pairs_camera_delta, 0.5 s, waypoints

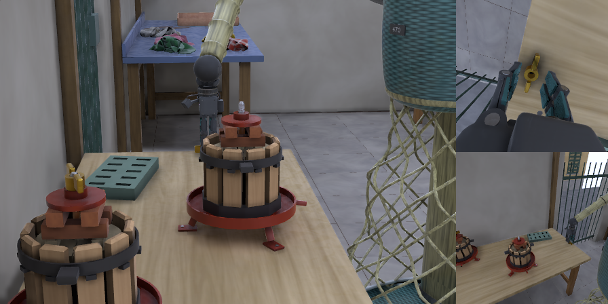R -64 -40 2181, 0 96 29, 8 29 -95, 50. Base. Camera 1363, 0 -96 -29

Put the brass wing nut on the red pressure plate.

position x=+0 y=+24 z=+8 rotation rx=-0.1 ry=+0.1 rz=+0.1 | base forward=+0 left=+0 turn_left=+0.0
